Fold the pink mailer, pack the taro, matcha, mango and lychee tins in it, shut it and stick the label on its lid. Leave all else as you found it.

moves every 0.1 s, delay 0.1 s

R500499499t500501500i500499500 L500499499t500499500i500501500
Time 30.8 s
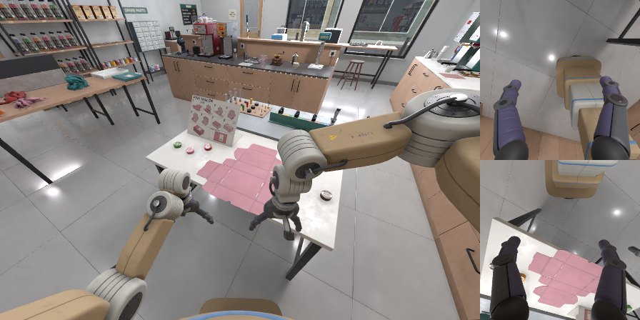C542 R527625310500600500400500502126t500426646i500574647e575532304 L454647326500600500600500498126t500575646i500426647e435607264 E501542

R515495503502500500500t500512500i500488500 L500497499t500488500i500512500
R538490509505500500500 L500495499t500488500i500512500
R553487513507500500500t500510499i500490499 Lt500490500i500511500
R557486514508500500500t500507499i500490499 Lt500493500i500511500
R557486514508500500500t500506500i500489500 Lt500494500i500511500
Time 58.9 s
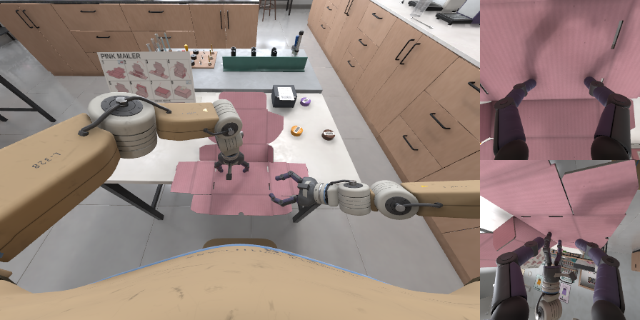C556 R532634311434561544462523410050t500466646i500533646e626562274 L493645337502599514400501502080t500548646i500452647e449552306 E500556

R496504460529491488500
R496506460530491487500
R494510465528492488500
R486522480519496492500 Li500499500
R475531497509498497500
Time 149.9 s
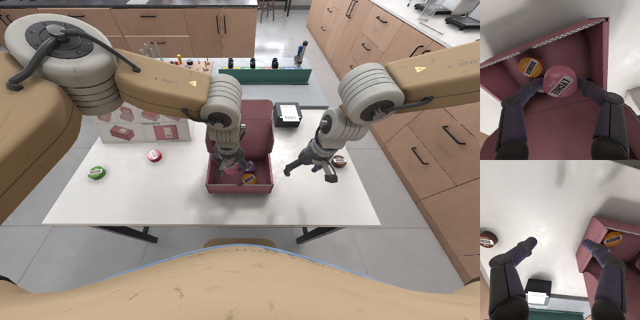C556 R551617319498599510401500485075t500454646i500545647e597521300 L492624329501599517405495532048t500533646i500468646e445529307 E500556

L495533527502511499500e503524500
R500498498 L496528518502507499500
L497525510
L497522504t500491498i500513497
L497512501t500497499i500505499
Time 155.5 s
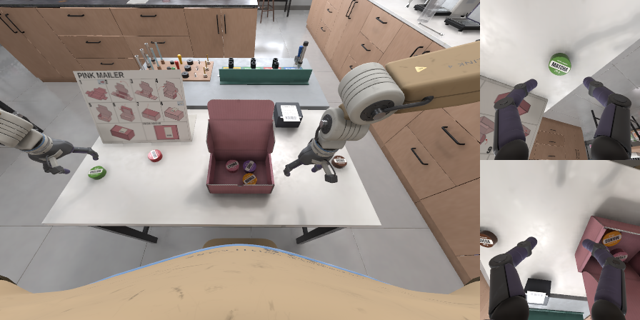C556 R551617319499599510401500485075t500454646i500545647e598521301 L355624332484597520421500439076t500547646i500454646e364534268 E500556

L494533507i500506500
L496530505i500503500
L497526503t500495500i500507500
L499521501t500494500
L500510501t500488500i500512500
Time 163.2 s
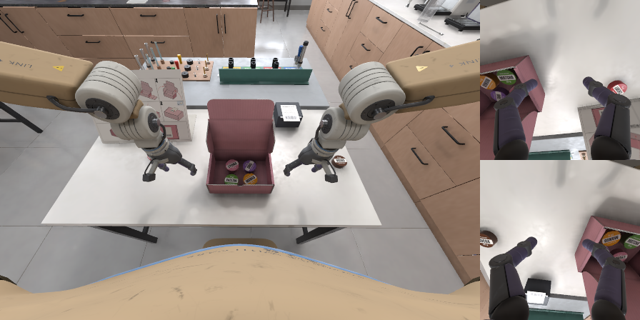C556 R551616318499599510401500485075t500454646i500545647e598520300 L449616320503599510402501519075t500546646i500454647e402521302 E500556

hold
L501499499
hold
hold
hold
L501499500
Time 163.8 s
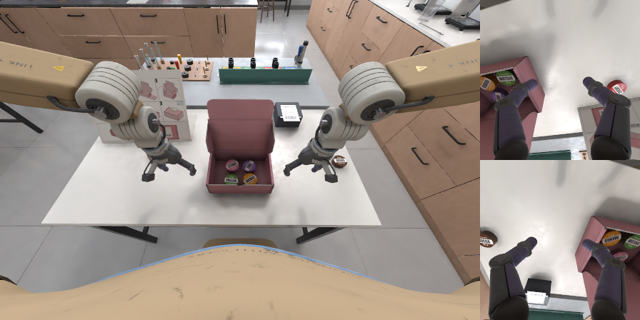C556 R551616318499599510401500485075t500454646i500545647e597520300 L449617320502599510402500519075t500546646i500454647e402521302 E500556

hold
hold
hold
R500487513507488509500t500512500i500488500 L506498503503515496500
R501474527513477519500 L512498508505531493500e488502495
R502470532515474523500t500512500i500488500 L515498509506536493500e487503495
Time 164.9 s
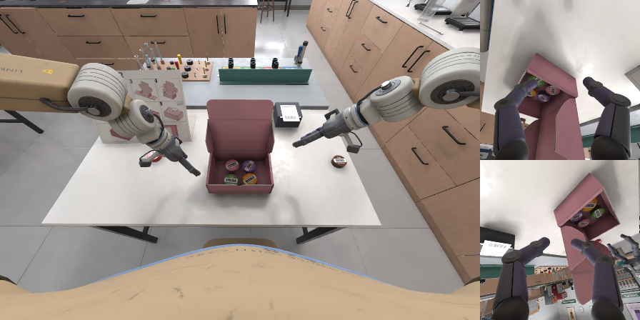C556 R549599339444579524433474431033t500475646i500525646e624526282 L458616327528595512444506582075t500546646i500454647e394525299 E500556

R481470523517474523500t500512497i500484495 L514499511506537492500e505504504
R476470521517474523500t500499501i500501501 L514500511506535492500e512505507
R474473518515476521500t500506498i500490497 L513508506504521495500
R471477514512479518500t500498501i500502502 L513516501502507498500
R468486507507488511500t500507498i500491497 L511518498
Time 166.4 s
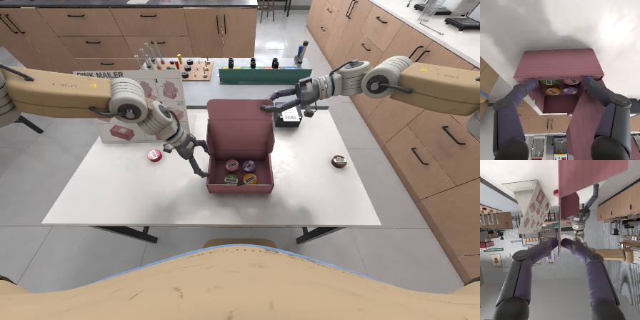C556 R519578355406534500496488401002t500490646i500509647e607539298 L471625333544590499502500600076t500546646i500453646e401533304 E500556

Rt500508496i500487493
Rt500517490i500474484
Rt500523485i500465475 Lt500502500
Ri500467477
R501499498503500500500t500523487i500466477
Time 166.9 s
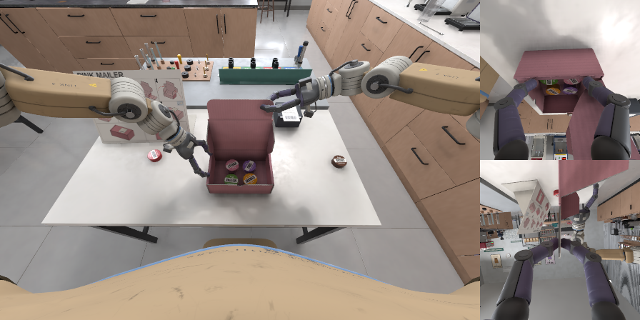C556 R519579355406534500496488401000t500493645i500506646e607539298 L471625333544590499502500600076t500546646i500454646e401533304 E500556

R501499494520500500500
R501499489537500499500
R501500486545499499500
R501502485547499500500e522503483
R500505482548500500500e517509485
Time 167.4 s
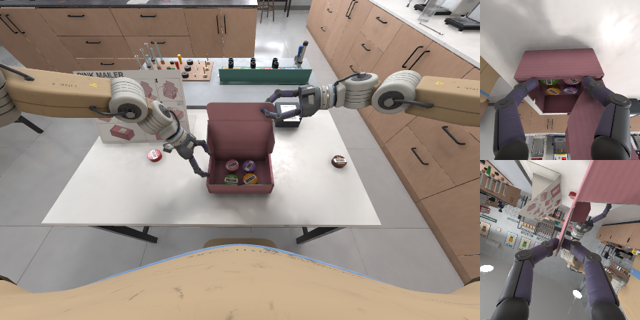C556 R519579351406530517497542409000t500492646i500506646e615538293 L471625333544590499502501600076t500546646i500454646e401533304 E500556

R500508480547500500500
R500515479546500500500 Lt500502501
R500519481542501500500
R500514488527501499500
R500506496507501499500t500519490i500474485 Lt500502500
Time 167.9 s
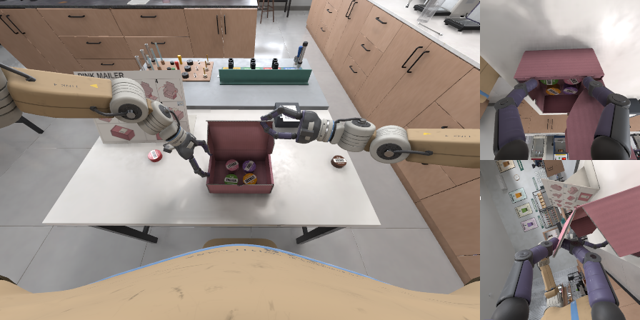C556 R519584342406509534497594467000t500492646i500505646e621548286 L471625333544590499502500600076t500546646i500454647e401533305 E500556

R500499502488500500500t500507497i500491496
R500495506473500500500t500499500i500501500
R500493508467500500500t500497500i500503500e497480507
R500492508467500500500t500496499i500506500
R499491508467499499500t500485499i500519500 Lt500503500
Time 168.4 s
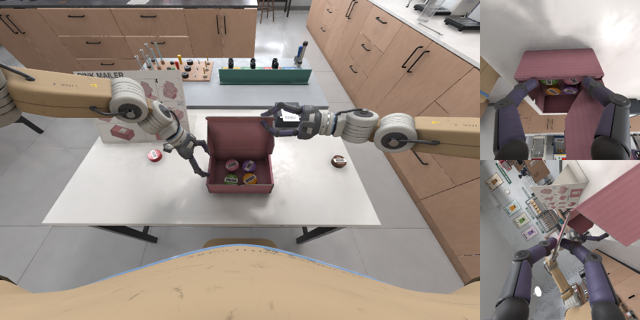C556 R519583344406520529497577437003t500487647i500507646e621544286 L471625333544590499502501600076t500546646i500454646e401533304 E500556

R499489507467501501500t500474498i500525500
R498485506467510506500t500482500
R497481505467519511500t500493500i500511500
R496479503467524513500
R495480505470524514500e504500496
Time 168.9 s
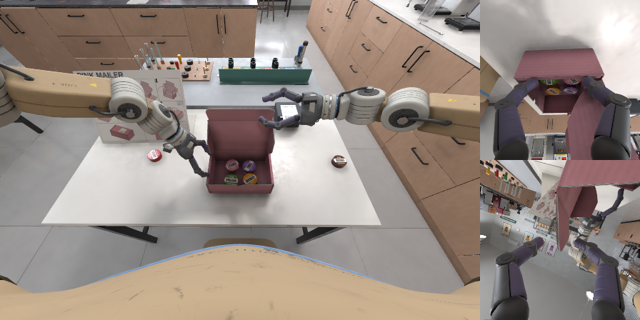C556 R518576348408525531475524406050t500465646i500532646e621540287 L471625333544590499502501600076t500546646i500454646e401533304 E500556

R496487515483515512500 Li500501501
R498497523497505509500
R500501517502501505500
hold
hold
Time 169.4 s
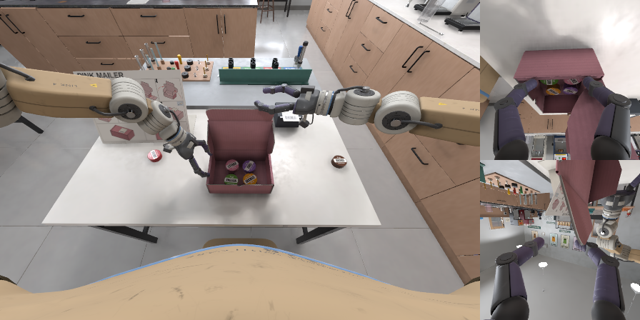C556 R517572356411518543457500410050t500466646i500532646e619543288 L471625333544590499502501600076t500546646i500454646e401533304 E500556

R500499499
hold
R499499498 Li500501502
R500497492499500499500
R500496489498501497500 Lt500503501
R500499499
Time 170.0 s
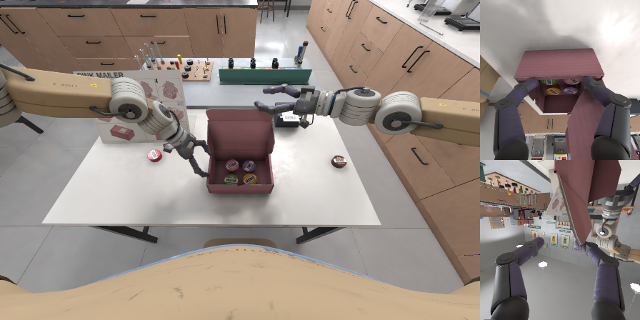C556 R517572354412518543456500410050t500466646i500532646e620543287 L471625333544590498502501600076t500546646i500454647e401533304 E500556

R500504511 Li500501501
R499507508501499503500 Lt500503500
R499510497503499506500 Lt500499500i500504500
R500510486504500508500 Lt500495500i500509500
R500512480505501510500 Lt500491500i500515499
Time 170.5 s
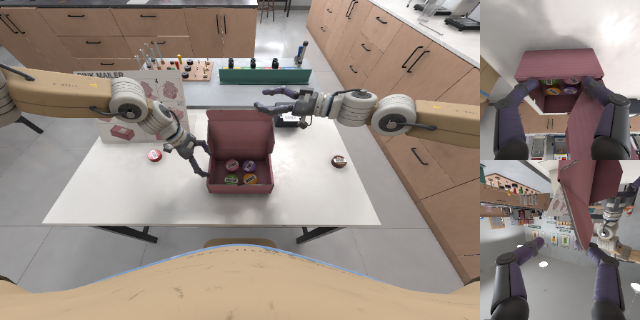C556 R517574356411516543457500410050t500466646i500532646e619546288 L471625333544590499502501600076t500546646i500454647e402533304 E500556

R500514479506500512500i500501501 Lt500492499i500513499
R500517480506500512500 Lt500494500i500509500
R500521482505501508500e495526494 Lt500497500i500504501
R499526484502500503500i500499500e495518497 L499506498t500499500i500502501
R499526488496495497500 Li500501501
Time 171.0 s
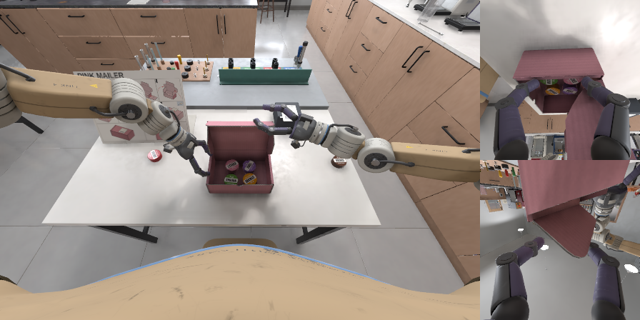C556 R517582346410495544456499410052t500466646i500534647e619560283 L471625333544590499502500600070t500544646i500458646e401533304 E500556

R500526491491489492500 Lt500501500i500500501
R499524493487482487500i500498500 Li500499501
R498522494485477483500
R496519495487475481500t500503500i500493499
R496517492491476480500t500508498i500486497 Li500498501
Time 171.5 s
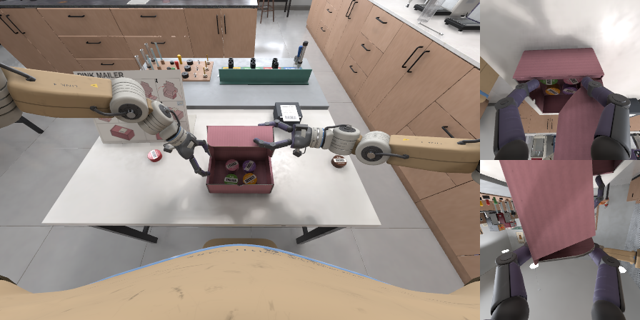C556 R516595341403516519479488403053t500466646i500536647e617555288 L471625333544590499502500600070t500544646i500457646e401533304 E500556

R497516486501485482500t500499500i500498499
R499515482509494486500 Lt500502501
R501511486508498492500i500499500
hold
Ri500496500
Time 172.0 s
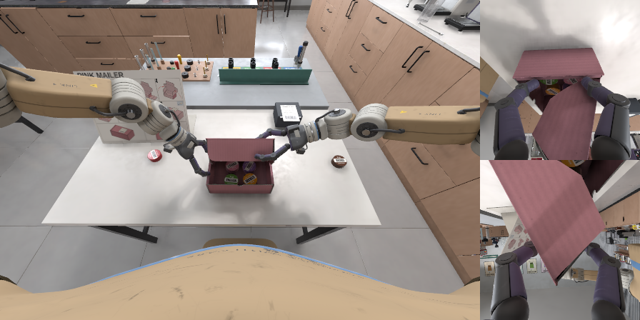C556 R515604334409541498498491400054t500465646i500536647e611545295 L471625333545590499501500600070t500544646i500457646e401533304 E500556

Rt500501500i500495500 Lt500502500
R500502498503501500500
R500509489514501500500t500502500i500494499
R500517481524500500500i500493499e511506491
R500522479528500500500t500502500i500492499
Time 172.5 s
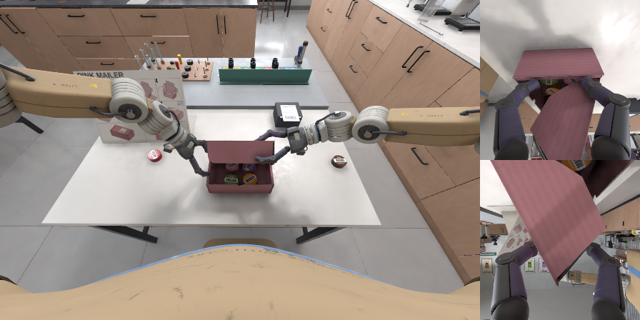C556 R515606332409542501499500400055t500465646i500537647e613545293 L471625333545590499501500600070t500544646i500457646e401533304 E500556

R500523482527501500500i500491499
R500521486523501500500
R500519490518501500500t500503500i500490499
R500518493513501500500i500490499e501522492
R500517493509501499500t500495500i500498500e501518493 L500505498
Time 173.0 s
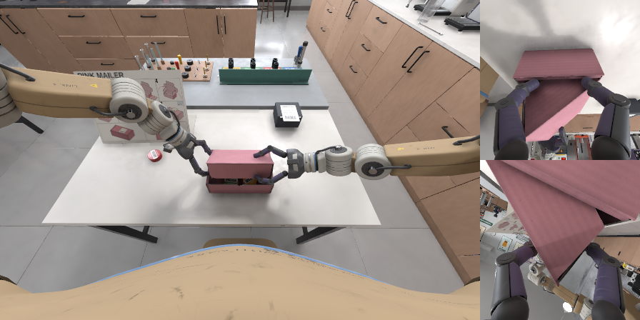C556 R515617323409538519499542409054t500465646i500536647e616553289 L471625333544590499501500600070t500544646i500457646e401533304 E500556

R500511493499501499500t500494500i500499500e500508497 L500503498
R500504492489501498500t500494500i500501500 L500500498
R500499492484502498500i500501500 L499497498
R499499491483502498500i500501500 L498493498t500496500i500505500
R499500492483501499500i500504500 L490483498t500487499i500518498
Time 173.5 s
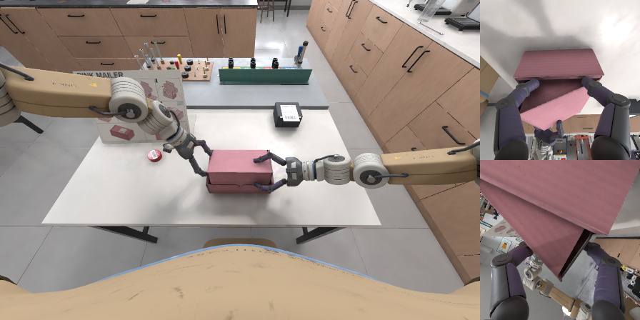C556 R515622319411541517499536407064t500456646i500537647e617556287 L471625332544590499501501600071t500545646i500457647e401533304 E500556

R500501494482500500500t500503500 L482476496500497501500t500478496i500532493
R499502495481500500500t500504500 L483479492499489503500t500471493i500539487
R499502494481500500500t500505499 L488486489498482505500t500496501i500501502
R500504493480500500500t500505499 L491488488498478506500t500502504i500490506
R500505493483500500500 L492490488498478506500t500501502i500496504
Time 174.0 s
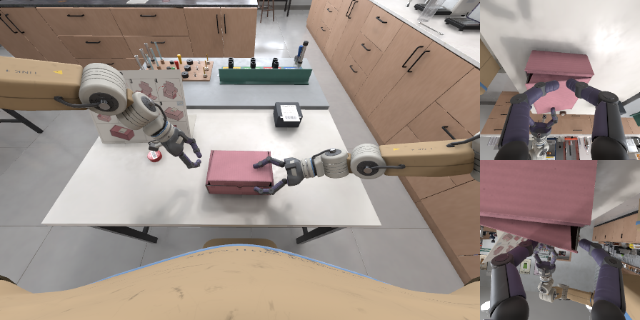C556 R515623316411545503498503400067t500457646i500540647e615555289 L464616330540592505486501599011t500518642i500491640e394526299 E500556

R500507494490500500500t500503500 L492490487498478506500t500488496i500517494e503487499
R500507495496500500500 L492490487497478506500t500501501i500497502
R500504497 L493490487497478506500i500490503
R500501497 L493491488498480506500
R500489500 L495494493499487504500
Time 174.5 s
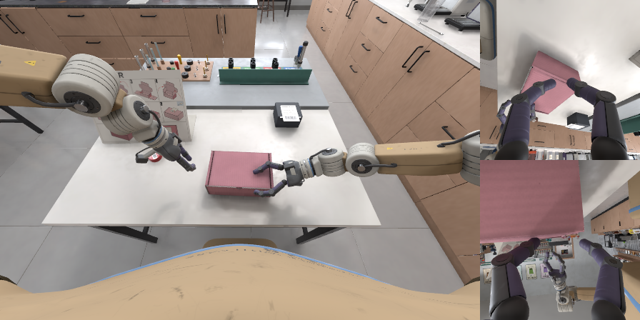C556 R515625314410544496498487401064t500459646i500540647e613557290 L459611324525596515446501584022t500521645i500483646e395520299 E500556

R502475503498501497500t500507500i500494500
R513472507498508486500t500512500i500488500e510464501
R525478508497515473500t500512500i500488499e510449501
R531481507497518467500t500512500i500488499
R532483507497519466500t500511500i500488500 L499499498
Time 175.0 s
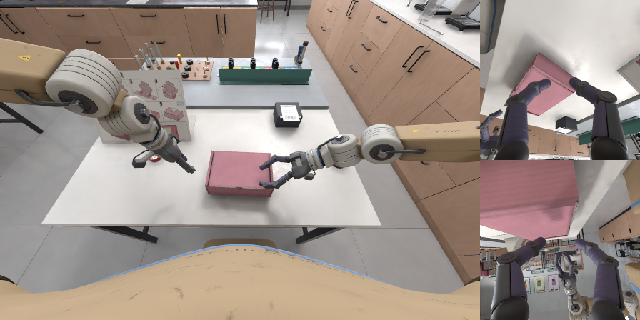C556 R521616316422562504483485402044t500471646i500531647e618542289 L458610322520597516437500578030t500524646i500477646e396518299 E500556

R532483509497519465500t500503499i500494499
R529484509497518467500t500513495i500479493
R518489506499512479500t500503500i500495499
R506495502500504491500t500513496i500482493
Rt500495502i500506503
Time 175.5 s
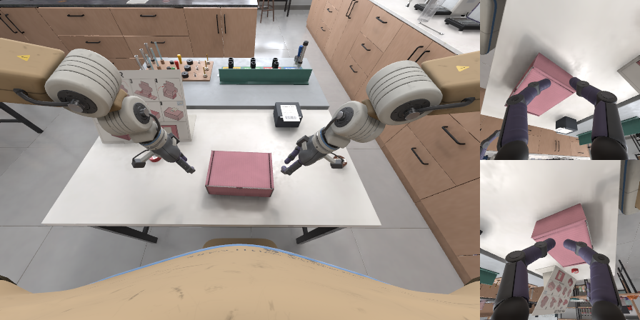C556 R538610321468593518449499414010t500485643i500512643e607519295 L458610322520597516437500578030t500524646i500477646e397518299 E500556

Rt500495503i500507504
R501500501499502502500t500492503i500511505 Lt500495500i500504500
R505504514497512511500
R511508528494522520500e532526485 Lt500495500i500504500
R516511535492526524500 L502498499t500495500i500504500
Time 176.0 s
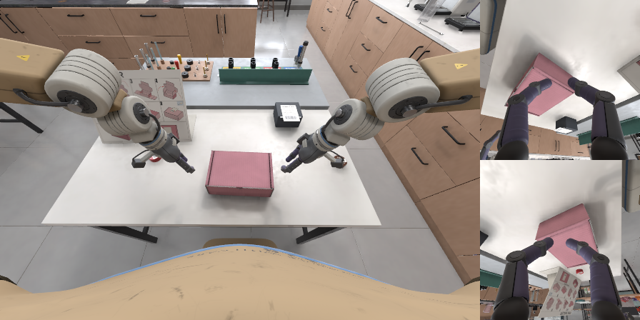C556 R539610324466592518442495418020t500481646i500518647e609521294 L458610322520597516437500578024t500520646i500480646e397518299 E500556

R516511536492527525500 L501498499i500504500
R515511536493527525500 Lt500499500i500501500
R515511536493528525500 Lt500493497i500509497
R514510535493528525500 Lt500499500i500502500
R514510534493527524500 Lt500495498i500506498
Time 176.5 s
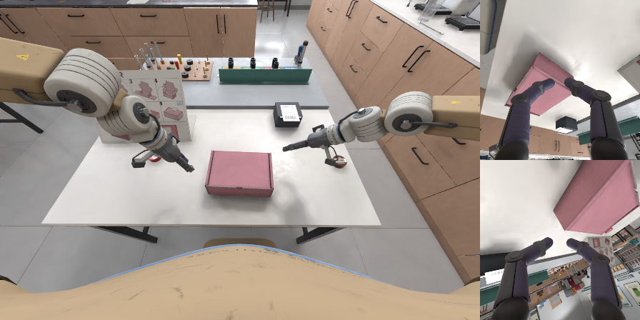C556 R546617344439574530423453458022t500480646i500519647e622538285 L457609322520597516437500578012t500514646i500485646e396518299 E500556

R514511534493527524500 Lt500503501i500498501
R513511534493528525500 Li500498501
R512511534493528525500
R511511534493527525500
R511511535493528525500e482535501
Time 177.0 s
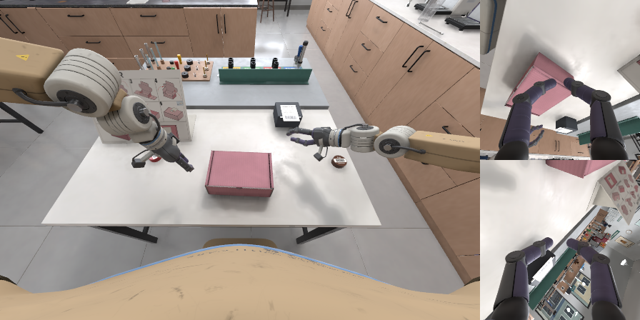C556 R553623364432550554443418504022t500480646i500519647e621556282 L457609322520597516437500578012t500514646i500486646e396518299 E500556

R511510534493529525500e479533501
R511509534493528524500
R510510532493526523500
R506506519496517515500
hold
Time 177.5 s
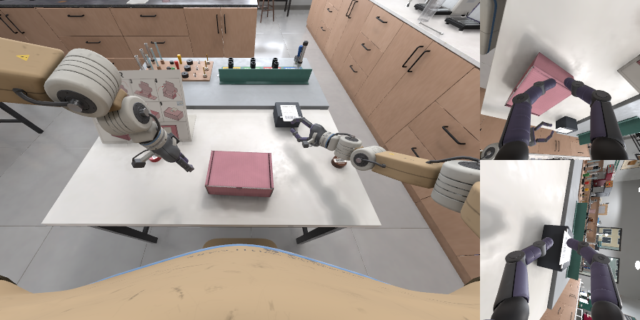C556 R560629383448531579494406533022t500480646i500519647e610573283 L457609322520597516437500578012t500515646i500486646e396518299 E500556

R499498500500502501500
hold
R499498500t500504500i500497500
R500499509t500503499i500494498
R501499519t500503500i500497500
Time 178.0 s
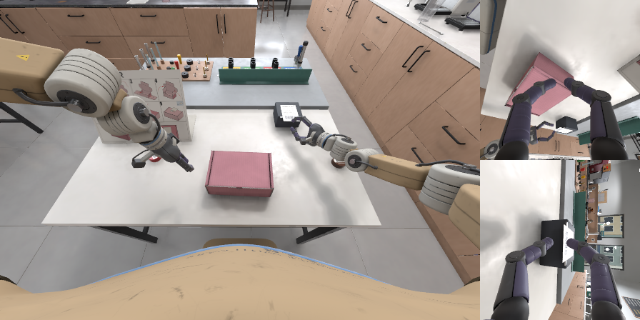C556 R561629385451530582501406535020t500481646i500518647e609575283 L458609322520597516437500578012t500515646i500486646e396518299 E500556

R501499523500501500500t500504499i500493498
R501499521t500499500i500501500
R500498512t500499501i500502501
Ri500503501
hold
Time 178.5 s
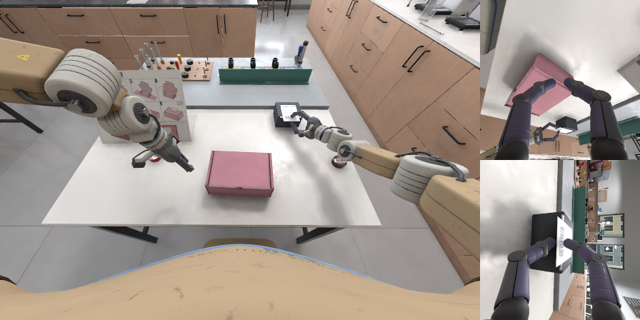C556 R562630396451530582501406535014t500484646i500514646e597577289 L458610322520597516437500578012t500515646i500486646e396518298 E500556

Rt500505500i500495500
R500498498t500506500i500495500
Rt500506500i500495500
Rt500506500i500495500
Rt500506500i500495500
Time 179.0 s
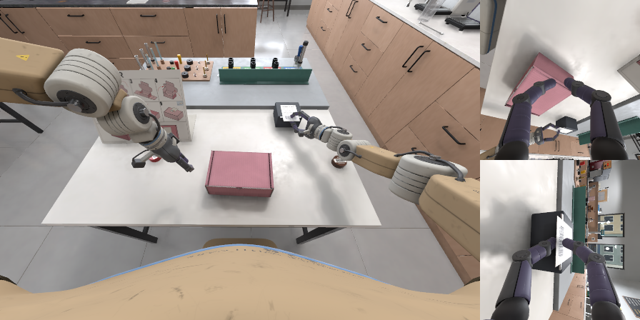C556 R562630396452530582501406535005t500489646i500511647e597577289 L458609322520597516437500578012t500515646i500486646e396518299 E500556

Ri500495500
Rt500503498i500495498
Rt500507496i500488494
Rt500512493i500482490
Rt500513493i500482490
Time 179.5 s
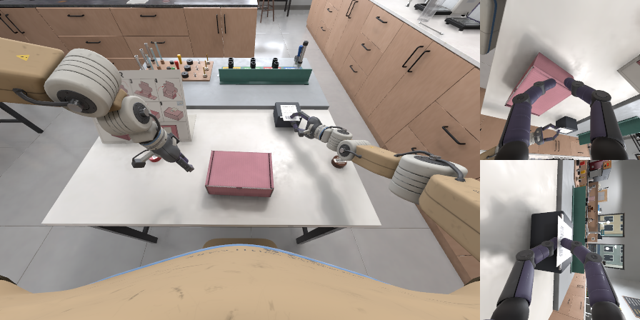C556 R562630396452530582501406534000t500493646i500508647e597577289 L458610322520597516437500578012t500515646i500486646e396518299 E500556

Ri500481491
Rt500512494
R500497498
R500487500
R500476501
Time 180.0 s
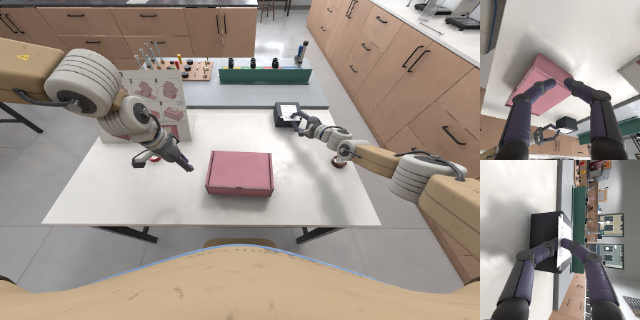C556 R562629396452530582501406534000t500495645i500507646e597577289 L458610322520597516437500578012t500515646i500486646e396518299 E500556

R500466498i500483491
R499456493i500489494
R500456484t500517492i500492496e532474492
R499457482e529474492
R499474488t500516492
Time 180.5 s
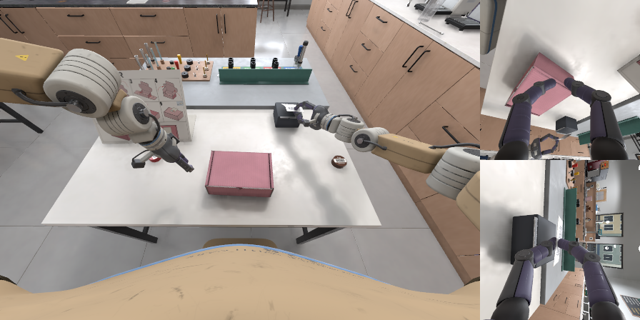C556 R562612394452530583501406534000t500491647i500503644e612566286 L458609322520597516437500578012t500515646i500486646e396518299 E500556

Ri500489495
Rt500514493i500492497
R499498499t500510495i500498499
R496498495t500509496i500499501 L501499499500501499500t500504500i500496500
R482497478499500500500i500498500 L509500505501509498500
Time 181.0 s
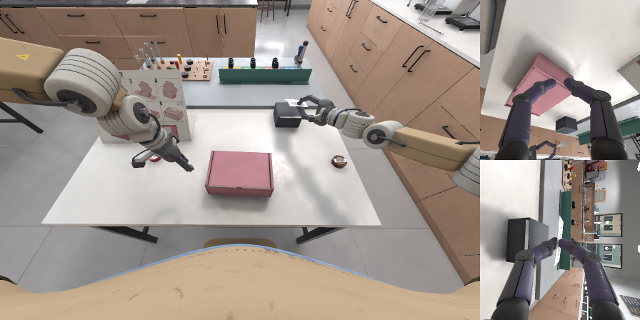C556 R562606391452530582501406535000t500492646i500504645e616562284 L458609322520597516437500578012t500515646i500486646e396518299 E500556

R467497460498501500500i500496499 L517501512502518496500
R461497453498501500500t500506497i500493497 L521502514502521495500
R458498451497500500500t500507496i500491496 L521502515502522495500
R459498452497500500500t500508496i500489495e499506498 L521502515502522495500e514505508
R460497452497501500500t500509495i500487494e494509501 L521502515502522495500
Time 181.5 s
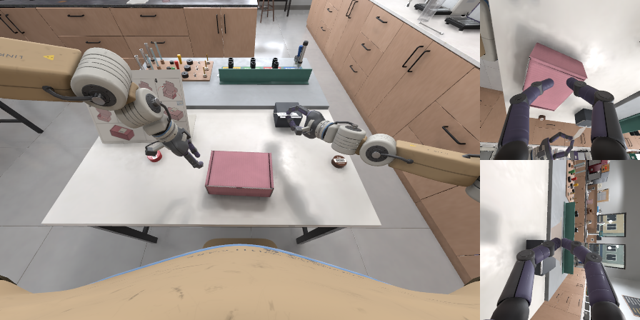C556 R545605372453533582501408538000t500495646i500507646e620564279 L467611329531595510464502593020t500519646i500482646e399522301 E500556

R459497452t500511494i500486493e489515502 L522502515502522494500
R458497451498500501500t500512494i500484492 L520502514502520494500
R458498451497500500500i500483492 L512501508502512497500
R458498451497501500500t500512494 L504499502
R460497454498501500500t500510495i500486494e457542497 L500498499501501499500
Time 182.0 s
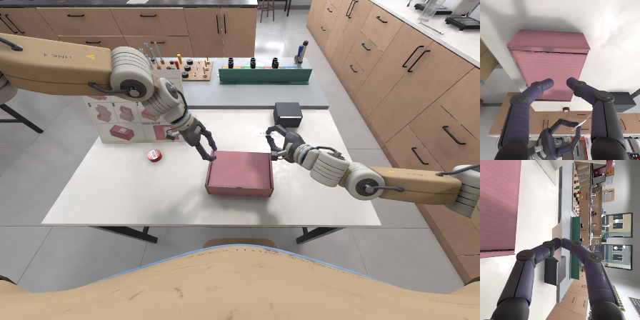C556 R523605345454538580502410543000t500495645i500507646e614573280 L478612336540591500499501600020t500519646i500482646e408524305 E500556

R462498455498501500500i500487494e443549490
R472508464493501500500t500511494i500485493e452538489
R482520472486501500500t500512494i500483492e474518494
R490523482485501501500t500509496i500488495
R496521489487501501500t500509495i500487494
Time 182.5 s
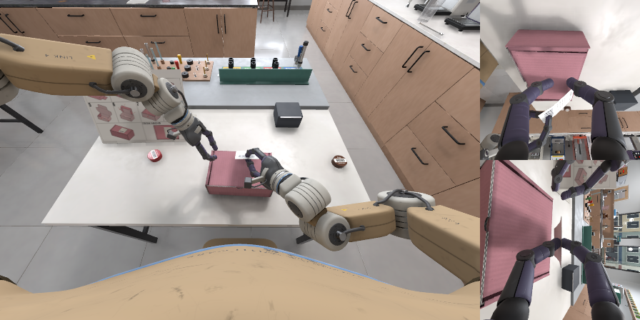C556 R506609325454548575503417555000t500495645i500507646e592593276 L478612336541591500500500600020t500519646i500482646e408524305 E500556

R499521490488500501500t500511494i500485493e519501486
R500521489488500501500t500512494i500483492e512510476
R502521489489500500500e502516473
R502514492493499500500e498512482
hold
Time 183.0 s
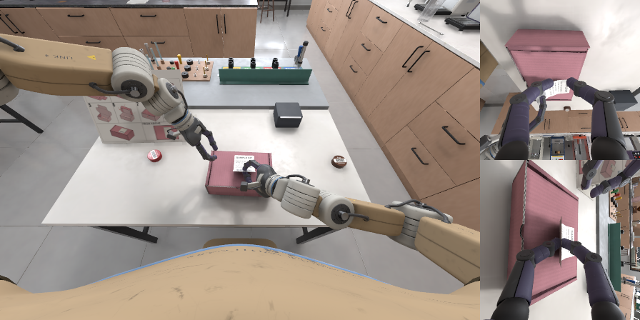C556 R505621320454563563505431573000t500495645i500507646e597595269 L478612336541591500499500600020t500519646i500482646e408524305 E500556

Rt500510495i500486494
Rt500506497i500492497
R500500498t500505498i500494498
hold
Ri500493497 L515504499
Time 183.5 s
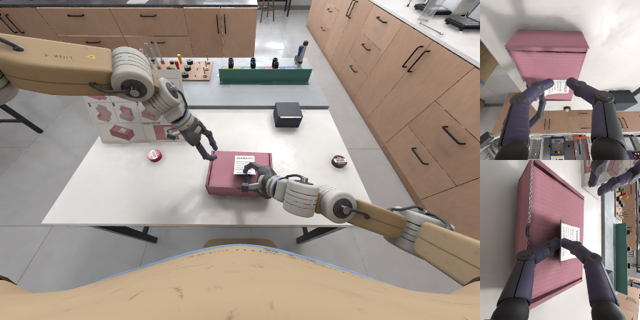C556 R505622320453564561504433574000t500495645i500507646e597596267 L478612336541591500499500600020t500519646i500482646e408524305 E500556

L538513499
L550521498
L550525497
L533522496
L514517495
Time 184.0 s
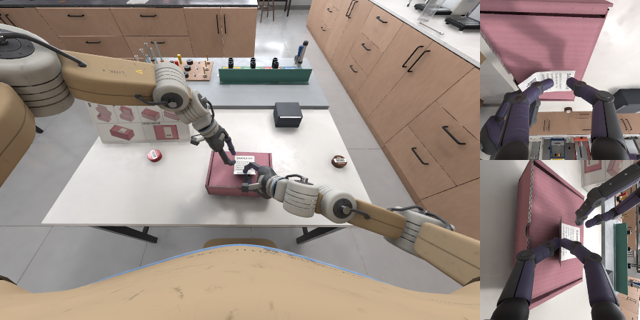C556 R505622319453564561504433574000t500494646i500507647e597596267 L496621336541591500500501600020t500519646i500482646e424532309 E500556

L502509496
Rt500507497i500492497 L498505498i500499501
Rt500508496i500490496 L498505498502500501500t500496499i500504499
Rt500509495i500488494 L499505497506500501500t500491497i500512496
Rt500510494i500486493 L499504497506499500500t500485494i500520492
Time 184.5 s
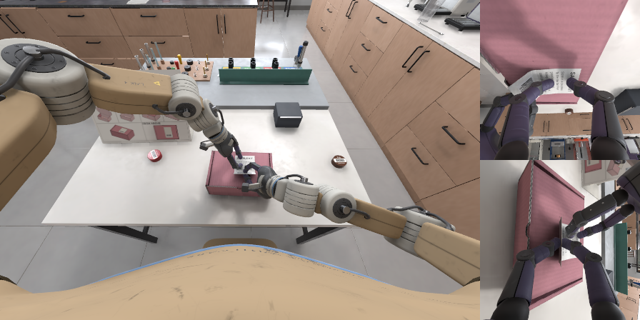C556 R505623320453564561504433574000t500494646i500507647e597596267 L500625335541591501500499600018t500518645i500483645e428535310 E500556

Rt500506497i500492496 L498503497t500487495
Rt500505498i500493498 Lt500509504i500488505
Lt500512505
Lt500513505
R499498500t500503499i500497499 Lt500511504i500490504
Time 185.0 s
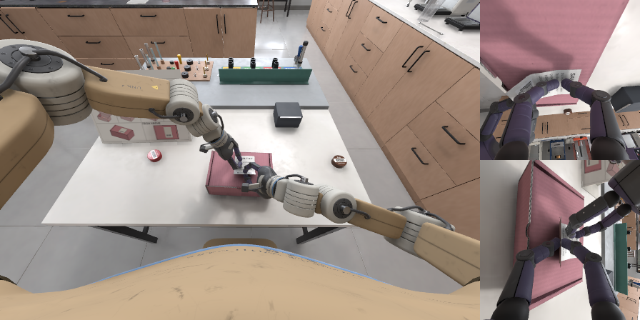C556 R505622320453564561504433574000t500494646i500507647e597596267 L500625335542591507499493600005t500512643i500490643e426535310 E500556

R499497501499499501500t500500499i500500499 Lt500510504i500490504
R499496502498498502500t500498500i500503500 Lt500510503i500488504
R500497503497498502500t500496500i500505500 Lt500509503i500488504
R501498503495497505500t500492500i500507500e495503497 Lt500508502i500487504
R501500502492495509500t500492500 Lt500506502i500487504
